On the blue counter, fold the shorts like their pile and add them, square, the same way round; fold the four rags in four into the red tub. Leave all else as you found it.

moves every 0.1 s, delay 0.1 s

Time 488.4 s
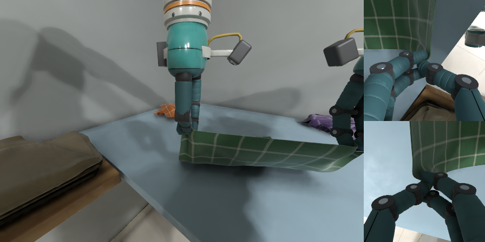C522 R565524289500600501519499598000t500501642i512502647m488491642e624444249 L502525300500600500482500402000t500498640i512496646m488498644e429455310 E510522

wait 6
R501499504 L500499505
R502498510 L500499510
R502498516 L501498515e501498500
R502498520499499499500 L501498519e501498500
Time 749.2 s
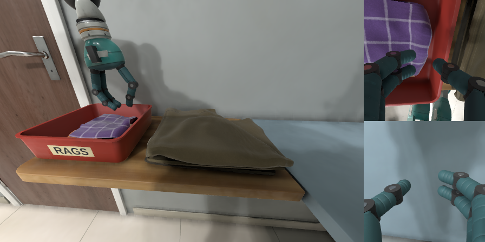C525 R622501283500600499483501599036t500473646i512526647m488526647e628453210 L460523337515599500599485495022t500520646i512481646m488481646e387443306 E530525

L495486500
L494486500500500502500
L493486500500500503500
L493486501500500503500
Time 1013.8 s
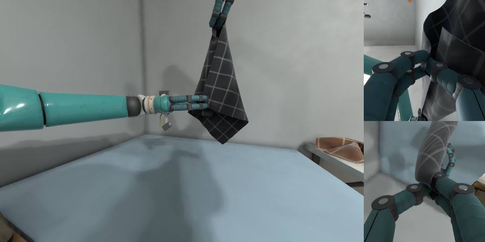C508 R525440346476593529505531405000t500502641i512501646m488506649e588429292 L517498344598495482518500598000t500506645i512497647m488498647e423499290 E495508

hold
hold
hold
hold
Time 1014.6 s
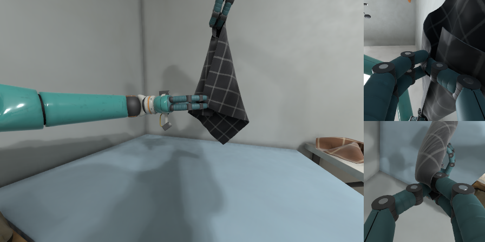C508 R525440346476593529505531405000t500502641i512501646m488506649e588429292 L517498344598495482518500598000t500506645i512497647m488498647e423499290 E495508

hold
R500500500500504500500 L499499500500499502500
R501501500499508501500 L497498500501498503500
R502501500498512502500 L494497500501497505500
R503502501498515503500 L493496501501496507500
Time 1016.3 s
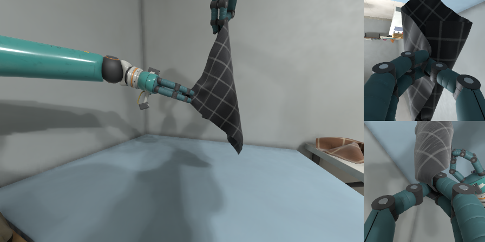C508 R529444347486593533431515430000t500502642i512501647m488505648e589427290 L506494345594535501500497600000t500505645i512498647m488498647e404477287 E495508

R503508501498517503500 L492497500501497509500
R504508502498517503500 L492496501501497508500
R504508502499516504500 L491496501501497508500
R504508501499516504500 L492496500501497509500
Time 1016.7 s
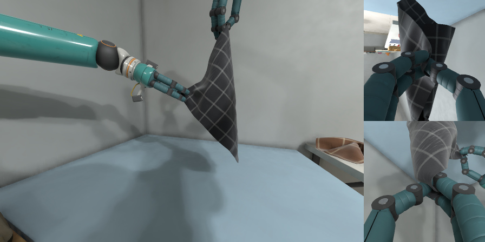C508 R531447348489594533414508449000t500502642i512501647m488505648e590428290 L502493346588546506495495600000t500505645i512498646m488498647e401469286 E495508

R504508501498516504500 L493496500501498509500
R504508502498516504500 L493495500501498509500
R503508502498516503500e501500499 L493495500501498509500
R503508501498516503500e501498498 L494494500502499509500
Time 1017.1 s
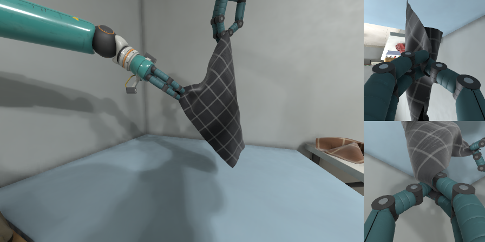C508 R533451349492594533404502472000t500502642i512501647m488505648e592429290 L498491346581558511492493599000t500505645i512498646m488498647e400460285 E495508

R503507501499516504500 L494494500501499509500
R503508502499517505500 L494493500501499510500
R503509502499517504500 L494494501501499510500
R503508501499516504500 L494494500501499509500
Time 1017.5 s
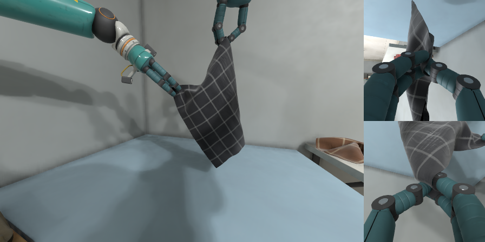C508 R534455349494594532400495497000t500502642i512501647m488505648e592429290 L495489346572568513491490599000t500505645i512498646m488498647e402453284 E495508

R503508500499516505500 L494494500501499509500i500522487
R503508500499516505500 L494494500501499509500
R503508501498516504500 L495494500501499509500
R503508502498516504500 L494495500501499509500
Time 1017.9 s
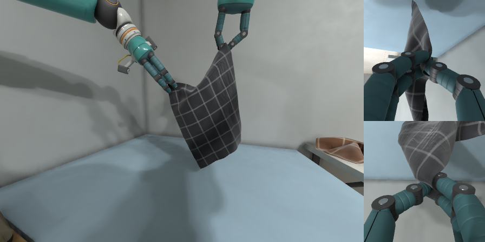C508 R535458350496595532403489522000t500502642i512502647m488505648e594431290 L492486346562577516491487599000t500505645i512498646m488498647e404446283 E495508

R502509502499516505500 L494494501501499509500
R502508501499516505500e504501498 L494494500501499509500
R503508501499516504500e502499498 L494494500501499510500
R503508501499516504500 L495494500501499510500
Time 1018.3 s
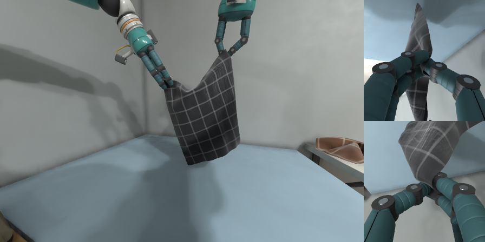C508 R536462350497595530412483545000t500502642i512502647m488505648e594432290 L489484347550585518492484598000t500505645i512498646m488498647e407441283 E495508

R502508501499516505500 L496495500501498509500
R503508501499516505500 L496494500501498509500
R503507501499516504500 L496495500501498509500
R503507501499516504500 L496495500501498509500
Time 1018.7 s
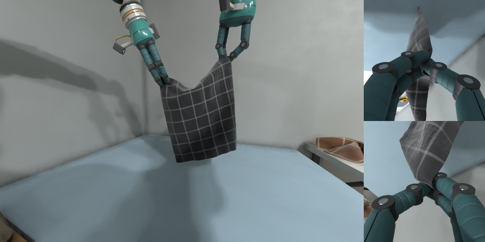C508 R538465351498596529427478565000t500502642i512501647m488505648e595432290 L486481347537591520492481598000t500505645i512498646m488498647e411435283 E495508

R502508501499516504500 L496495500501498509500
R503508501499517505500 L496495500501498509500
R503507501500516505500 L496495501501498509500
R503507501500516505500 L496495501501498509500
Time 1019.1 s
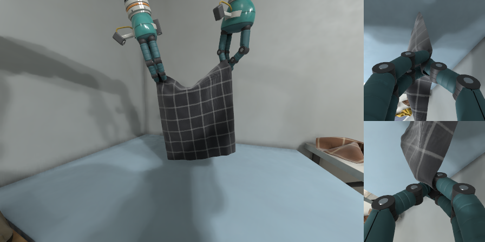C508 R539469351499596528448476582000t500502642i512501647m488505648e596434291 L484479347524594523492479597000t500505645i512498646m488497647e416431283 E495508

R502507501499516505500e502500499 L497496500501498509500
R502507501499516504500e501499499 L497495500501498509500
R503507501499516504500e501499499 L496495500501498509500
R503508501499516505500e502502500 L496496500501498509500
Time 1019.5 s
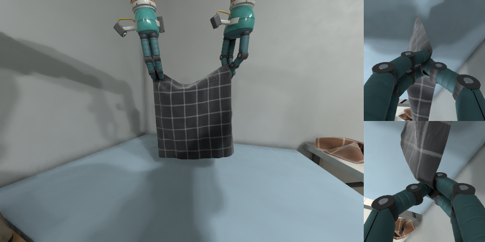C508 R540472352499596527471474592000t500502642i512501647m488505648e597434290 L482477347510596525492476597000t500504645i512498646m488497648e421427282 E495508

R502505502500513504500 L497496500501499508500
R501503501500509502500 L498497500500499506500
R501502500499505501500
R500501500
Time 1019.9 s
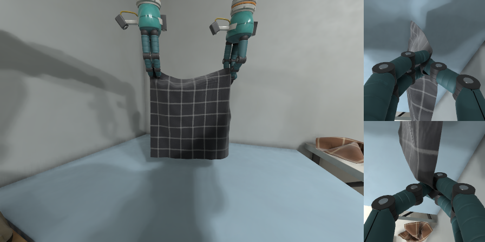C508 R541475352498596526491474596000t500502642i512501647m488505648e598435290 L480475347499597526492474596000t500504645i512498646m488497648e426425282 E495508

R500500500500500500500
R500500500
R500500500
hold
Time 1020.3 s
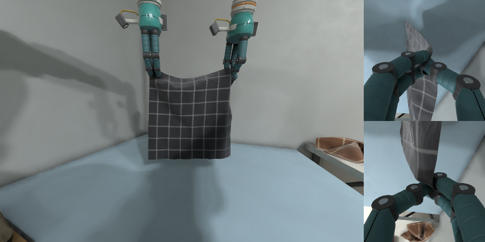C508 R541475352498597526492474596000t500502642i512501647m488505648e598435290 L480475347498597526492474596000t500504645i512498646m488497648e426425282 E495508

hold
hold
hold
hold
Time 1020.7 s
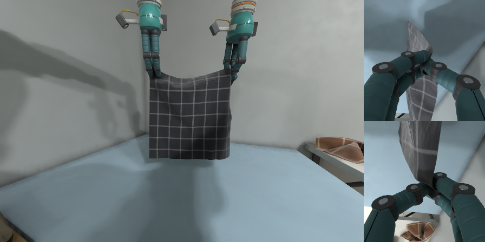C508 R541475352498597526492474596000t500502642i512501647m488505648e598435290 L480475347498597526492474596000t500504645i512498646m488497648e426425283 E495508

hold
hold
hold
hold
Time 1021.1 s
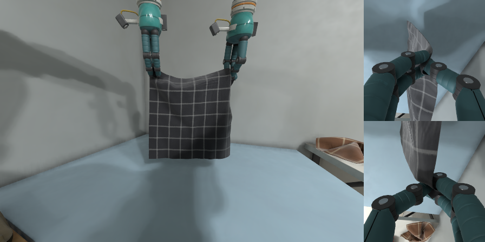C508 R541475352498597526492474596000t500502642i512501647m488505648e598435290 L480475347498597526492474596000t500504645i512498646m488497648e426425283 E495508

hold
hold
hold
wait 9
R501504503500502500500 L498504503
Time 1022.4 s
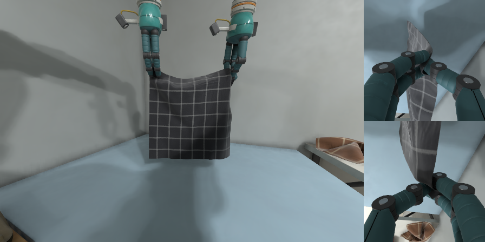C508 R541475352498597526492474596000t500502642i512501646m488505648e598435290 L480475347498597526492474596000t500504645i512498646m488497648e426425283 E495508

R502508507500504501500 L497509506
R503513511500505502500 L496514510
R503517512500506502500 L496517512
R502520509502505502500 L497520509502500501500
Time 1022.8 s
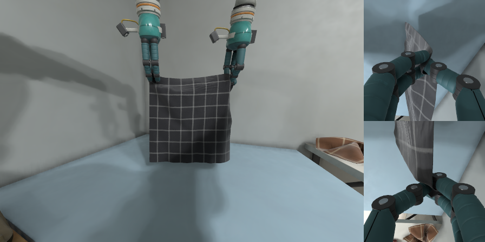C508 R542479356498597526499474597000t500502642i512501646m488505648e598437291 L479480351498597526492474596000t500504645i512498646m488497648e426427284 E495508

R501521505504502501500 L498521505504500501500
R501519498 L499519499
R501516491500500500500 L500517492
R502512485497500500500 L500513485498500500500
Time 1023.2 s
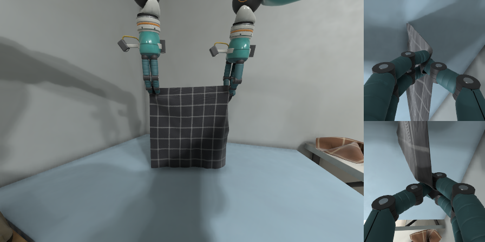C508 R542488357498596529502471596000t500502642i512501646m488505648e600440292 L478488352498596529492471595000t500504645i512498646m488497648e424430285 E495508

R503510481496500500500 L501510481496500500500
R502509479495500500500e507497494 L501509480495500499500
R502510479494500500500e506498495 L501510479494500499500
R502511480494500499500 L501511480494500500500
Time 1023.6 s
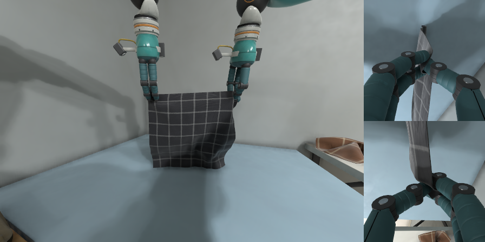C508 R543493348498597523502477597000t500502642i512501646m488505648e603441290 L479493343499597523492477597000t500504645i512498646m488497648e421431284 E495508

R502513481494500499500 L501513481494500500500
R502512481495500500500 L502513481494500500500
R502512481495500500500 L501513481495500500500
R502512481494500499500 L501512481495500500500
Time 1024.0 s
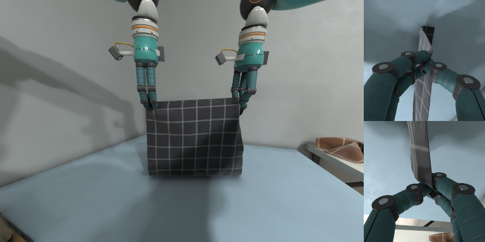C508 R544498339498599515502485599000t500502641i512501646m488505649e606442288 L480499334499599515492485599000t500504645i512498646m488497648e419432284 E495508

R502513481494500499500 L501513481494500500500
R502513481495500500500 L501514481494500500500e499501500
R502513481495500500500 L501513481495500500500
R502512481494500500500 L501512481495500500500
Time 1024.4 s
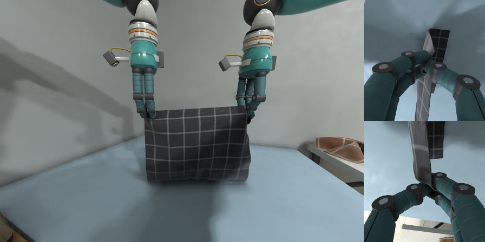C508 R545504331499600507502493600000t500502641i512501647m488505649e608444287 L480505326499600507492493599000t500504645i512498646m488497647e417433284 E495508

R501512482495500500500 L501513482494500499500
R501514483496500499500e504500497 L501514483
R502515482 L501515482498500500500
R502515482499500500500 L501515482
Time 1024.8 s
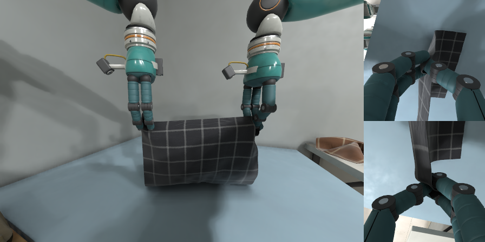C508 R545510323500600501502499600000t500502641i512501647m488506649e610446286 L481510318500600501492499600000t500504645i512498646m488498647e416435284 E495508

R502517482 L501517483
R502516483 L502516483
R501516484 L501516483
R501515483 L501516483
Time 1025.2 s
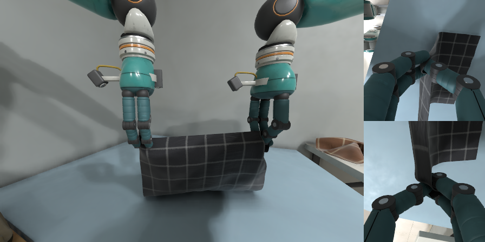C508 R546518315500600500502500600000t500502641i512501646m488506649e613448285 L482518310500600501492499600000t500504645i512498646m488498647e415436285 E495508

R502516483 L501516483
R502516483 L501516483
R502515484 L501516484
R501512486 L501513487
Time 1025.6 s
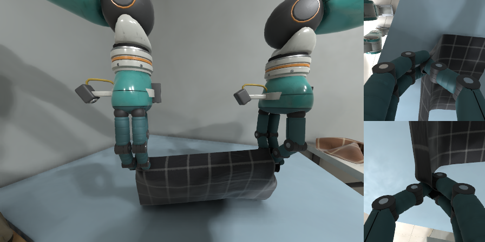C508 R547525307500600500502500600000t500502641i512501647m488505649e615450283 L482525302500600501492499600000t500504645i512498646m488498647e415438286 E495508

R501508490 L501509490
R501504495 L500504495
hold
R500500500
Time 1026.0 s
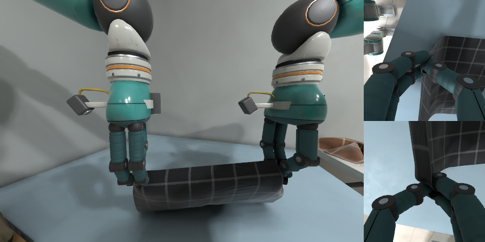C508 R547528304500600500502500600000t500502641i512501647m488505649e616451283 L482528299500600501492500600000t500504645i512498646m488498647e415440286 E495508

hold
R500500500
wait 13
R501499504500499500500 L500500504
R501499510500498500500 L500499510499501500500
R501498515500497500500 L501499515499502501500
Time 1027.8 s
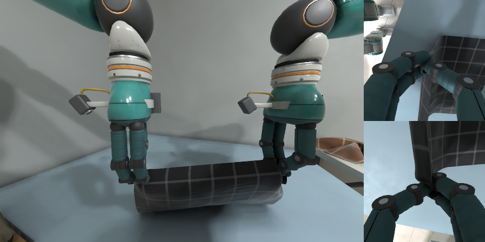C508 R547528305500600500501500600000t500503641i512501646m488506649e616452283 L482528300500600500493500600000t500504645i512498646m488498647e415440286 E495508

R501497519500497500500 L501500519500502501500
R500499520500498500500e494497505 L501501521
R500502520 L500502522500501500500
R500503520500499500500 L500503521
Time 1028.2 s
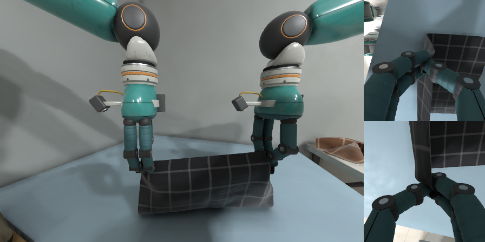C508 R547527314500600500498500600000t500503641i512501646m488506649e614451285 L483528309500600500495500600000t500504645i512498646m488498647e417442288 E495508

R500503520 L500503521
R500505520499500500500 L500504521499500500500e507505504
R500507519497500500500 L500506520498500500500
R501510518495500500500 L500510519495500499500
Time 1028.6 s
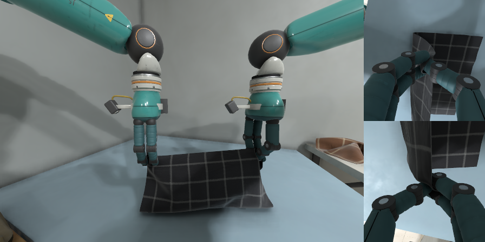C508 R547529322500600498497502600000t500503641i512501646m488506649e611453288 L483530318500600498495502600000t500504645i512498646m488498647e419445290 E495508

R500512517493500499500 L501513518492500499500
R500512517491500499500 L501512518492500500500
R501513517491500499500 L500513518492500500500
R501513517492500499500 L500514518492500499500
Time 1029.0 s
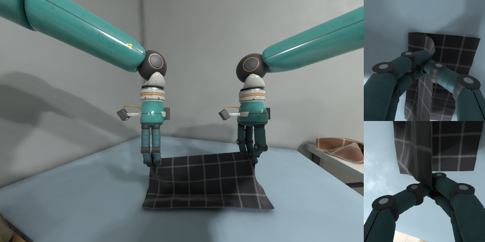C508 R547534330501599486498514599000t500503641i512501646m488506649e605457293 L483535326500599487495513599000t500505645i512498646m488498647e424452293 E495508

R500514516493500499500 L500514517492500499500
R500515515495500500500 L500515516494500500500
R500516513496500500500 L500516515496500500500
R500515513497500500500 L500516513497500500500
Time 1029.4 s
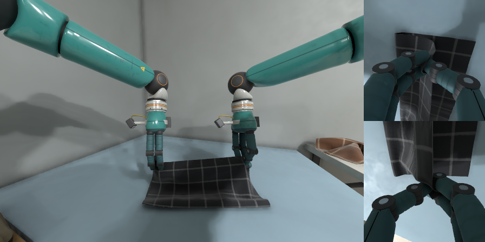C508 R547541337501597476498524597000t500503641i512501646m488506649e598464299 L483542333501597476495524597000t500505645i512498646m488498647e431462296 E495508

R500516513497500499500 L500516514497500500500
R500516513497500499500 L500517515497500500500
R500515513497499500500 L500517514497500500500
R500513511498499500500 L500513511497500500500
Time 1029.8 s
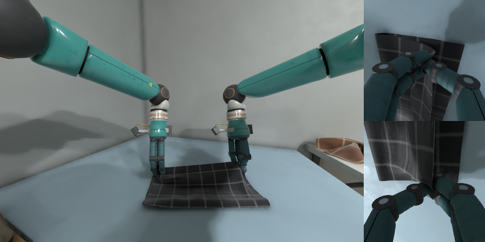C508 R547548342502596471498529596000t500503641i512501646m488506649e591470302 L483549339502596471495529596000t500505645i512498646m488498647e439471297 E495508

R500509507498500500500 L500509508
R500504504 L500504504
L499502501500500500500
R500500500
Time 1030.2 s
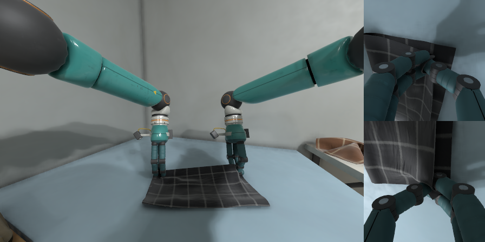C508 R547551345502595469498531595000t500503641i512501646m488506649e586474304 L483552342502595469495531595000t500505645i512498646m488498647e447477297 E495508

hold
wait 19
Rt500516490i500482489m500475486 Lt500476485i500518490m500521488
R500500501t500501497i500496495m500490492 Lt500491493i500505495m500506494
R500500501501500500500t500484503i500512499m500507497 L500500501t500509500i500489500m500489499
